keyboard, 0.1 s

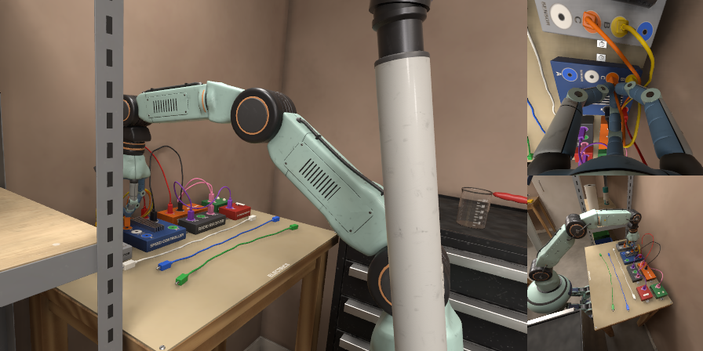R -325 279 855, -8 100 4, -57 -8 82, 3, tips 0 -10 146, 8 4 146, -8 5 146. Base. Camera 356, 1 19 98, 100 -8 0

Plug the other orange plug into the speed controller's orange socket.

> f1 x3
